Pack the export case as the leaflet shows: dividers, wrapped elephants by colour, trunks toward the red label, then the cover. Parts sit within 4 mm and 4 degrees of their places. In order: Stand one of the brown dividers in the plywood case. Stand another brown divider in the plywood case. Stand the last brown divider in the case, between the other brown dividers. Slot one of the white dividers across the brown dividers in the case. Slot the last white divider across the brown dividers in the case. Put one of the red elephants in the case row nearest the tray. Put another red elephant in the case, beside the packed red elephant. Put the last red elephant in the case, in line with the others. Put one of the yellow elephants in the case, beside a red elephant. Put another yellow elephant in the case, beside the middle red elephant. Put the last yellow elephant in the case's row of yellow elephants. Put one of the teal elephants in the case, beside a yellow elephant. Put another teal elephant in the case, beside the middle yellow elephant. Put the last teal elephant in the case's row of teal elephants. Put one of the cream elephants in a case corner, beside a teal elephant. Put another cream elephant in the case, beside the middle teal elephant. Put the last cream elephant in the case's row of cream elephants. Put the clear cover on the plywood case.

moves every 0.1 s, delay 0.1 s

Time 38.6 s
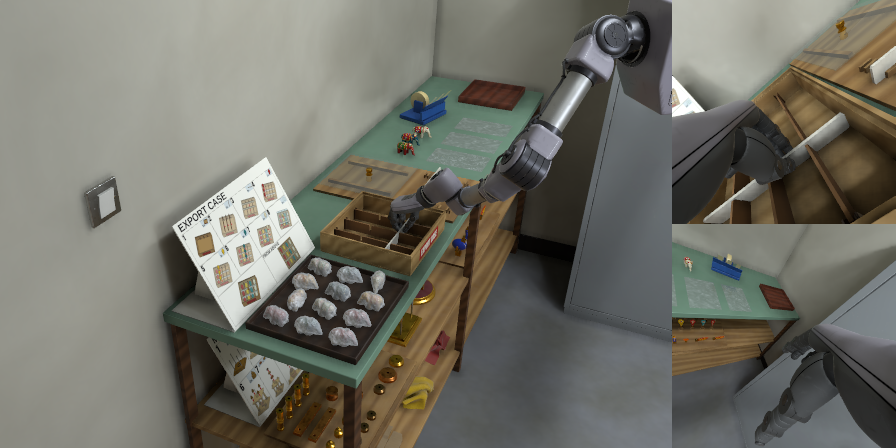C531 R755681791500600500477500597096t515488623i526605624m505606625r484606622l460602603e805570738 L548757684491599504585510448002t515463624i521446626m505446625r488458556l472460551e608670608

Lt500504500i500495500m500495500
L499498500t500506500i501491499m500494500r500501505l500501504
L499490500i501494499l501503505
L500482501t500502500m500497500r500501505l501502506
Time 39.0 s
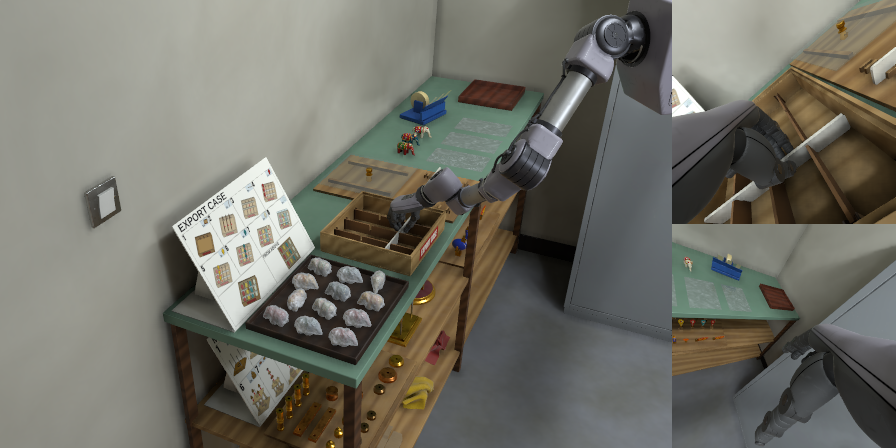C531 R756681791500600500477500597096t515488623i526605624m505606625r484606622l460602603e805570738 L548755684490599504585511448013t515468624i522439625m505441625r488459560l473461554e607668607

L504472509t500499500i500501500r500501505l500501505
L509467521500499500500i500501500r500501505
L515475538l500500502
L521488551
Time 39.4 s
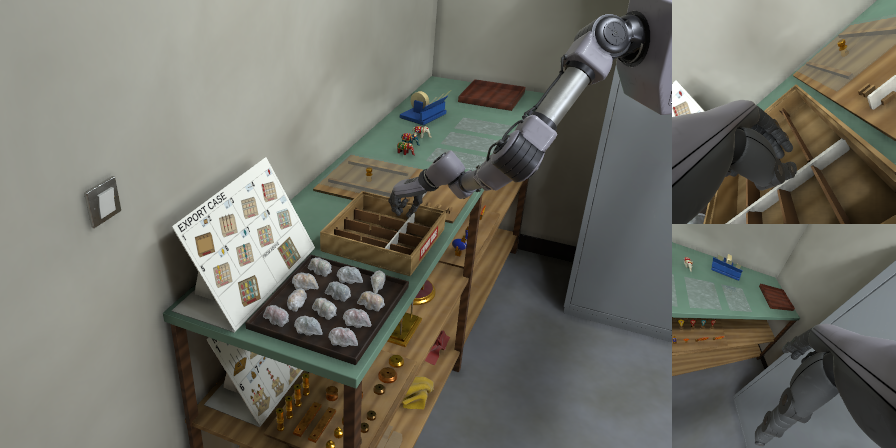C531 R755681791500600500477500597096t515488623i526605624m505606625r484606622l460602603e805570738 L551744692490599504585511449013t515467624i522439625m505439625r489460565l473462559e603665607

L524497557501500500500
L524499559501500501500
L522500556
L523500558501499501500
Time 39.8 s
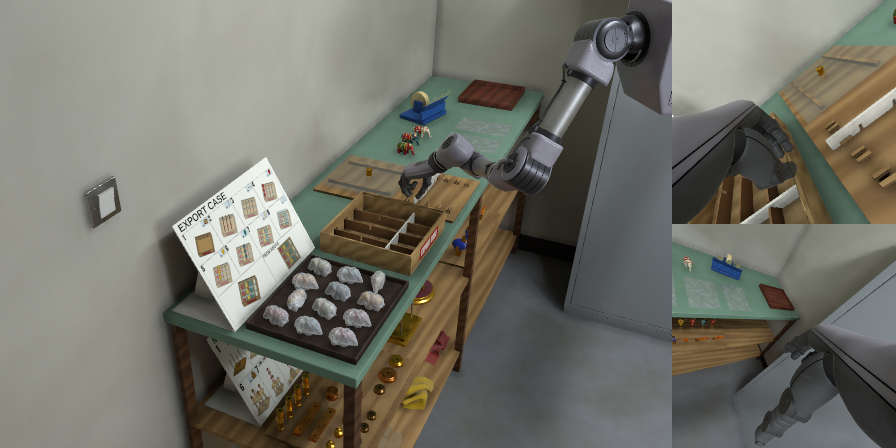C531 R755681791500600500477500597096t515488623i526605624m505606625r484606622l460602603e805570738 L561743716490599505585512449013t515467624i522439625m505439625r489460566l473463559e617684626

L523500558
L523500557
L522500557501500501500
L522500557
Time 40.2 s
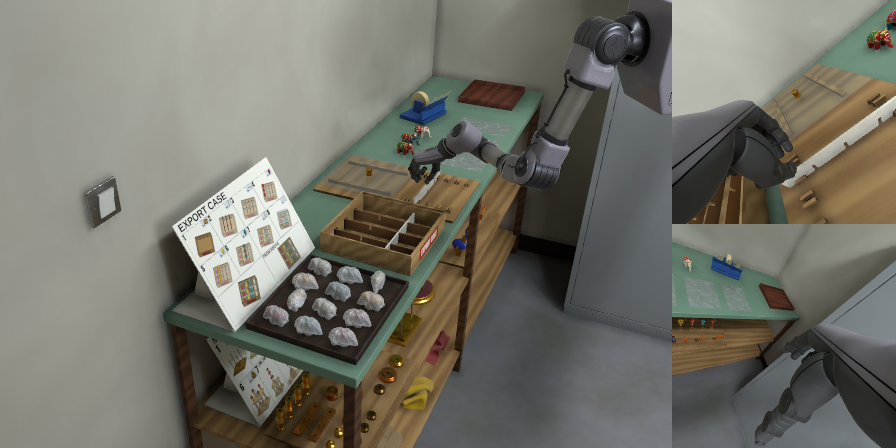C531 R755681791500600500477500597096t515488623i526605624m505606625r484606622l460602603e805570738 L571743741489599506586513450013t515467624i522439625m505439625r489460566l473463559e631692651

L521503552501499501500
L518506544
L513512530
L506515515
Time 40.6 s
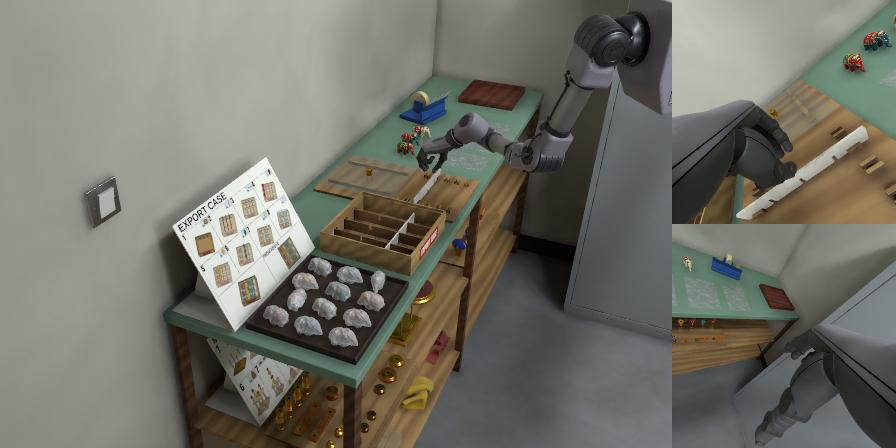C531 R756680791500600500477500597096t515488623i526605624m505606625r484606622l460602603e805570738 L579746760488599507586514451013t515467624i522439625m505439625r489460566l473463559e639691670

L502511503
L500504500
hold
hold
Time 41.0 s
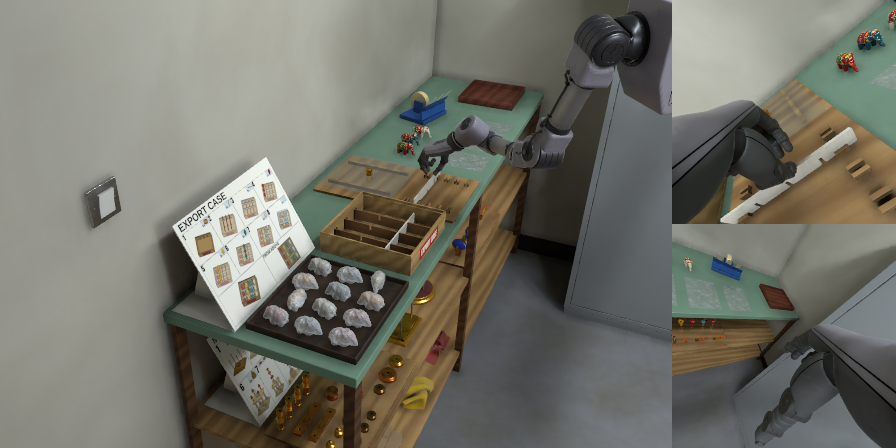C531 R755681791500600500477500597096t515488623i526605624m505606625r484606622l460602603e805570738 L579749761488599507586514451013t515467624i522439625m505439625r489460566l473463559e639690672

L500507499
L501515499
L502518500
L501516500i500501500m500501500
